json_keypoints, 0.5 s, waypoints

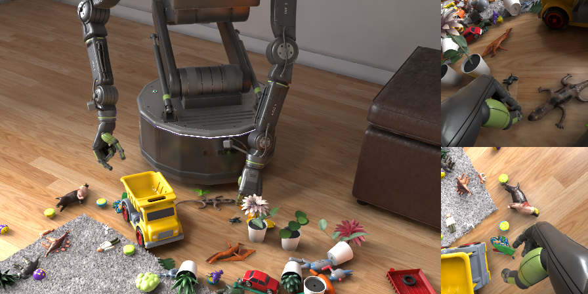R 188 -355 133, 63 48 -61, -10 -73 -67, 28, tips 15 17 124, 15 76 126, 6 44 74, -10 40 66, -22 40 59. L 342 34 24, -24 -16 -96, -94 27 19, 0, tips 14 -39 125, 17 -50 125, 6 -44 68, -10 -41 61, -21 -40 55. Camera 1688 -386 1119, -82 21 -53, 23 97 3
{"right": {"points": [112.1, -412.1, 205.9, 190.3, -337.4, 148.7, 185.6, -372.2, 116.6], "thumb": [15.4, 17.4, 124.4], "index": [15.1, 76.4, 125.6], "middle": [6.0, 43.6, 74.3], "ring": [-10.3, 40.4, 66.0], "little": [-21.8, 39.5, 59.1]}, "left": {"points": [369.9, 53.4, 138.9, 332.1, 36.8, 25.8, 351.0, 31.4, 22.1], "thumb": [14.3, -38.7, 125.0], "index": [16.9, -50.1, 125.2], "middle": [6.1, -43.7, 68.3], "ring": [-10.1, -41.2, 60.9], "little": [-21.4, -40.0, 55.4]}}

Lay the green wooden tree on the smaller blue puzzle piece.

{"right": {"points": [112.2, -412.2, 205.8, 190.4, -337.4, 148.7, 185.6, -372.5, 116.4], "thumb": [15.3, 17.4, 124.4], "index": [15.7, 76.4, 125.5], "middle": [6.0, 43.6, 74.5], "ring": [-10.3, 40.4, 66.2], "little": [-21.5, 39.5, 59.1]}, "left": {"points": [370.9, 54.6, 142.8, 319.1, 42.1, 32.5, 365.9, 28.6, 23.2], "thumb": [14.6, -16.0, 124.6], "index": [14.9, -79.0, 126.2], "middle": [6.1, -43.6, 73.9], "ring": [-10.1, -40.6, 65.3], "little": [-21.1, -39.2, 58.4]}}
